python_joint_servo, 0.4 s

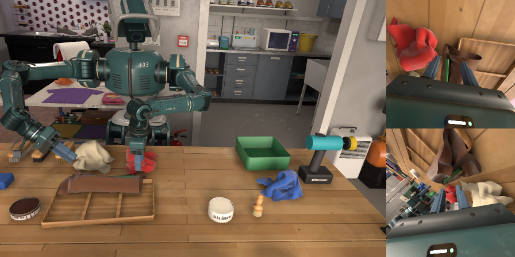R joints 98 41 -114 73 -28 58 37, 555 -136 103, -1 75 -66, -49 -58 -65, 26. L joints 84 19 -79 68 86 -98 -41, 544 94 84, -9 -4 -100, 100 0 -9, 50. Torso joints 396. Base. Camera 1351 229 604, -90 5 -43, 3 100 6
right.servo_j([1.718, 0.711, -1.995, 1.280, -0.483, 1.014, 0.648])
right.gripper.move(0.026)
left.servo_j([1.460, 0.331, -1.376, 1.191, 1.503, -1.709, -0.721])
left.gripper.move(0.050)
torso.move(0.396)
base.move(0.000, 0.000, 0.000)

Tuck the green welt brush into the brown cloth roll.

right.servo_j([1.731, 0.718, -1.992, 1.280, -0.483, 1.029, 0.655])
left.servo_j([1.455, 0.334, -1.376, 1.199, 1.501, -1.706, -0.707])
left.gripper.move(0.044)
